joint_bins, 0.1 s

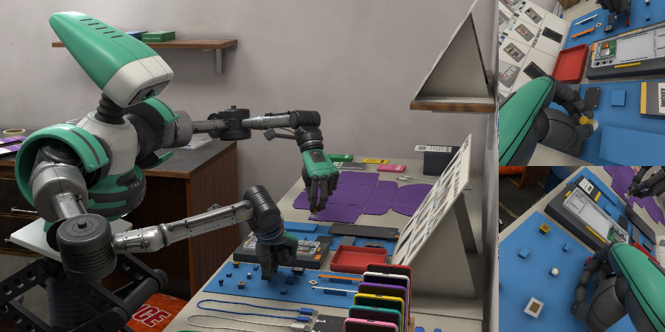R joints 83 52 -64 96 106 -74 -53, 533 -145 6, 1 1 -100, -1 100 1, 0, tips 18 35 106, 19 55 108, 7 44 67, -10 40 59, -21 40 54. L joints 95 60 -70 104 95 -65 -13, 562 163 73, 0 -1 -100, -57 82 0, 4, tips 15 -36 125, 25 -55 126, 6 -56 125, -10 -43 56, -22 -41 51. Torso joints 130. Base. Camera 907 -1483 614, -29 92 -25, 96 29 -2

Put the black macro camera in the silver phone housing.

130 128 130 129 129 125 130 0 128 128 128 128 128 128 128 128 128 128 128 128 128 129 127 128 128 128 128 128 128 128 0 128 128 128 128 128 128 128 128 128 128 128 128 128 128 128 128 128 128 128
